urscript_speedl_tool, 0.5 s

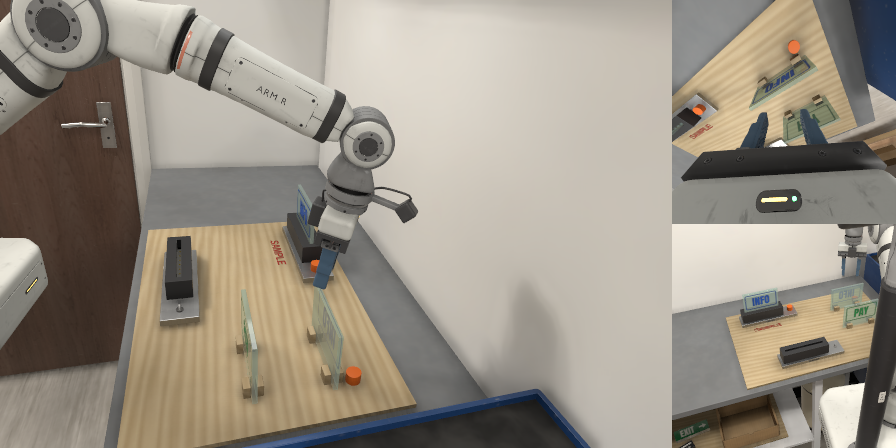R 14 384 597, -18 98 3, -20 0 -98, 46. Base. Camera 576, 4 45 89, 100 -8 0

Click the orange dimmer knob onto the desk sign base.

speedl(in_tool([0.142, 0.054, 0.115, -0.07, -0.05, -0.38]), a=5)
rq_move(148)
set_base([0.000, 0.000, 0.000])
